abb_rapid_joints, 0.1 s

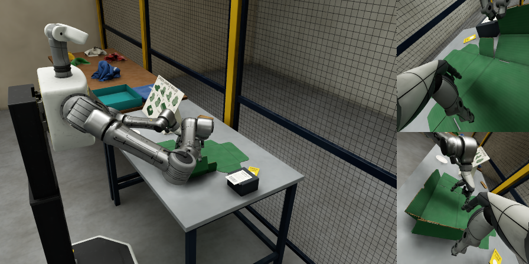R joints 48 48 -56 109 73 -57 -12, 604 -113 169, -1 -2 -100, 29 96 -2, 97, tips 9 -6 134, 25 106 137, 7 110 135, -11 43 71. L joints 27 25 -43 98 22 -64 32, 636 92 59, -3 -7 -100, -92 38 0, 66, tips 10 4 134, 17 -109 135, 7 -47 81, -11 -43 71. Torso joints 822. Base. Camera -29 -1387 1063, 39 79 -48, 90 -44 2
T_ROB_R: MoveAbsJ [47.7,48.4,-55.6,108.9,73.1,-57.5,-12.0], vmax, fine, tool0;
T_ROB_R: g_MoveTo 97.3;
T_ROB_R: Set_thumb [9.4,-5.7,134.0];
T_ROB_R: Set_index [25.4,106.0,136.7];
T_ROB_R: Set_middle [6.7,109.7,135.3];
T_ROB_R: Set_ring [-11.0,43.5,71.1];
T_ROB_L: MoveAbsJ [26.6,24.8,-42.7,97.6,22.0,-63.7,31.6], vmax, fine, tool0;
T_ROB_L: g_MoveTo 65.8;
T_ROB_L: Set_thumb [9.6,4.1,134.0];
T_ROB_L: Set_index [16.5,-108.5,135.4];
T_ROB_L: Set_middle [7.1,-47.3,80.8];
T_ROB_L: Set_ring [-10.9,-43.4,71.3];
Set_torso [822.3];
Set_base [0.0,0.0,0.0];

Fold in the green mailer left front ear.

T_ROB_R: MoveAbsJ [45.6,45.3,-56.2,111.8,60.1,-58.0,4.2], vmax, fine, tool0;
T_ROB_R: g_MoveTo 84.6;
T_ROB_R: Set_thumb [10.9,1.0,134.3];
T_ROB_R: Set_index [25.4,101.0,135.7];
T_ROB_R: Set_middle [6.7,99.7,135.3];
T_ROB_R: Set_ring [-11.0,43.4,70.8];
T_ROB_L: MoveAbsJ [26.2,27.7,-41.0,104.0,24.1,-68.1,32.1], vmax, fine, tool0;
T_ROB_L: g_MoveTo 51.8;
T_ROB_L: Set_thumb [11.6,-6.9,134.0];
T_ROB_L: Set_index [16.5,-98.5,135.4];
T_ROB_L: Set_middle [7.1,-47.3,80.7];
T_ROB_L: Set_ring [-10.9,-43.4,71.1];
